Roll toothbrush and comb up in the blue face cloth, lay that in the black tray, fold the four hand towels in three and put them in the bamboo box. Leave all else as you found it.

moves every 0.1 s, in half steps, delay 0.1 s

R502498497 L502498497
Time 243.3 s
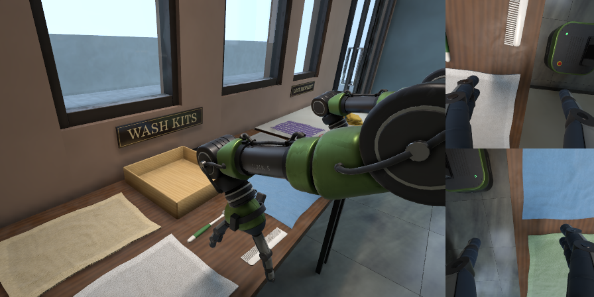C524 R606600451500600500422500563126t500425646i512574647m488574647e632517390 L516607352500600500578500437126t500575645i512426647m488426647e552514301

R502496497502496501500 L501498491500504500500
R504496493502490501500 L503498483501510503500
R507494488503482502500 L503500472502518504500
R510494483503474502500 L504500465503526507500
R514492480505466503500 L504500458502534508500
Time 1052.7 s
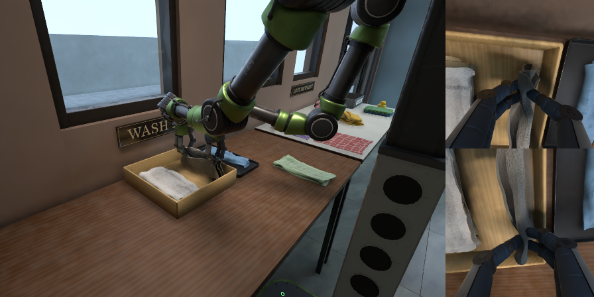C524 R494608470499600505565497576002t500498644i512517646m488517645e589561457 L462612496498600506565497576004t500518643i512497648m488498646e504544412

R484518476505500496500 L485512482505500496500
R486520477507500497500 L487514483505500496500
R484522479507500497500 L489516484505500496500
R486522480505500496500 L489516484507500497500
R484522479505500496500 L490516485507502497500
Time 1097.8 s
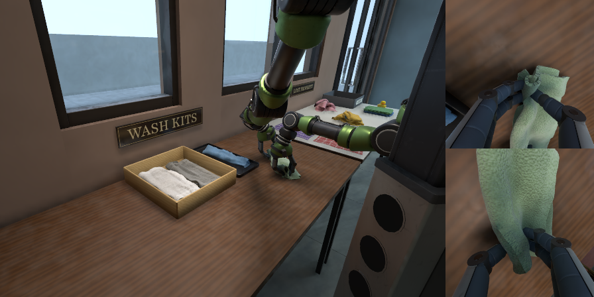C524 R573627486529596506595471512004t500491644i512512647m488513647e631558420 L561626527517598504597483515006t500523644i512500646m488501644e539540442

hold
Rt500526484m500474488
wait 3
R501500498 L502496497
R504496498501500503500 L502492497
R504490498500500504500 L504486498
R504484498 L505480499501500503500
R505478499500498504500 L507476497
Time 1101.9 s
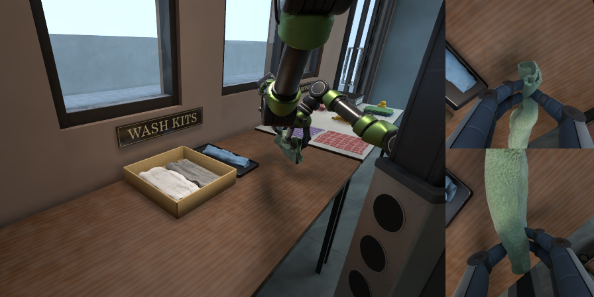C524 R582594487504600504599495515003t500491644i512511646m488512647e640561416 L571592528503600505599496515006t500523644i512500646m488500644e546545436

R513464501499500506500 L513460498501502505500
R512464500499500506500 L513462498500500504500
R510468499 L512464500500500504500
R510474499500500504500 L510472499500500504500
R508480498 L507478500
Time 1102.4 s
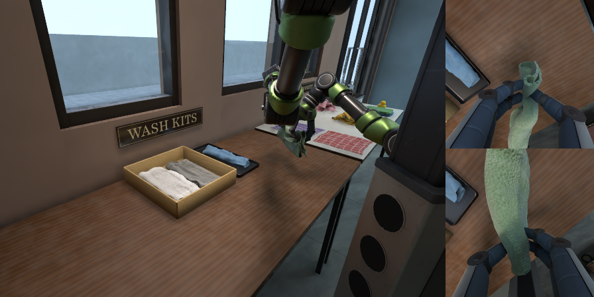C524 R584587488501600503599499515003t500491644i512511646m488512647e640561417 L573585528500600505599499515006t500523643i512500646m488500645e548544437

R504488498
Li500521487
hold
L499498497
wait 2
B501500506
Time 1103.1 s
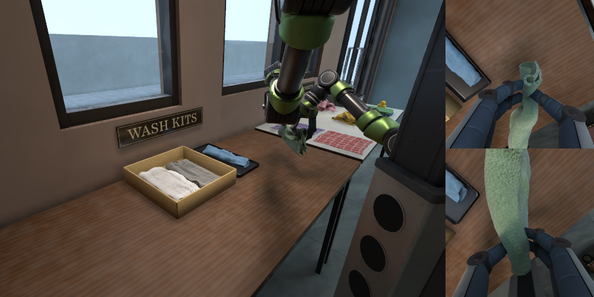C524 R585586488500600503599500515003t500491644i512511646m488512647e640560417 L574583528499600505599500515006t500523643i512500646m488500645e548543438

B504499517
B507499529
B510498540
B513498550
B515498559
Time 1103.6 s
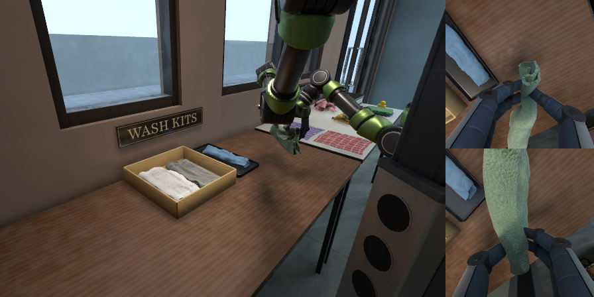C524 R575586489499600503597500522003t500491644i512511646m488512647e636560423 L562583528499600505597500522006t500523643i512500646m488500645e543543436

B516498567
R499498497502498501500 B517498573
B519498576
B519498577
B519497578
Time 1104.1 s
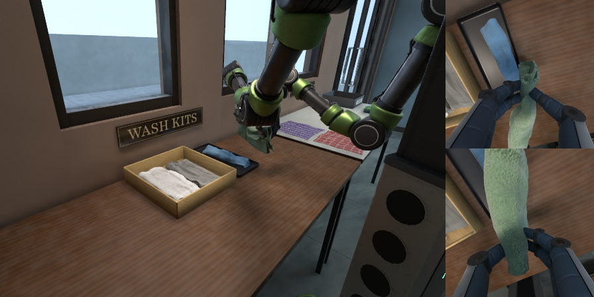C524 R545586488498600503588500547003t500491644i512511646m488512647e621561439 L522583522498600504589500546006t500523643i512500646m488500645e527543429

B518498576
R502498497 B518498572
B516498566
B514498559
B512498550
